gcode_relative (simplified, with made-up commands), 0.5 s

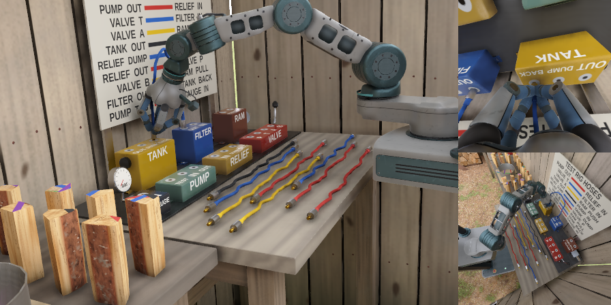R 742 303 150, 49 2 -87, 60 71 36, 5, tips 0 -8 156, 8 0 157, 0 16 156, -17 0 156. Base. Camera -335 1281 445, 62 -74 -26, -78 -63 -7

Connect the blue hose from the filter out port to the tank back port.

G91 G1 X-2.4 Y0.1 Z-14.2 A0.0 B0.0 C0.0 S0.0
